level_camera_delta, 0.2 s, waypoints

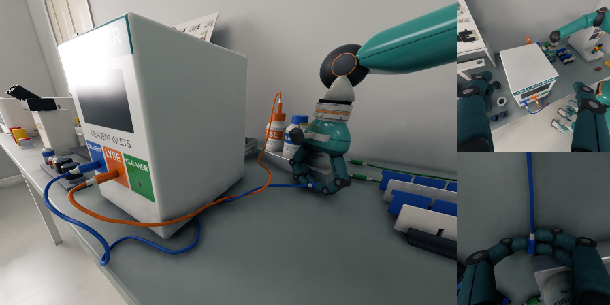R 180 193 314, -8 100 -2, -38 -1 92, 9, tips 0 -16 130, 12 9 131, -12 10 131. L -246 -216 201, 69 58 43, 53 0 -85, 126, tips 0 75 145, 12 -74 147, -12 -74 147. Base. Camera 199, 0 33 94, 100 0 0

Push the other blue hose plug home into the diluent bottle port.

R500500499500500500491t500522482i500482487m500481486 B500500500
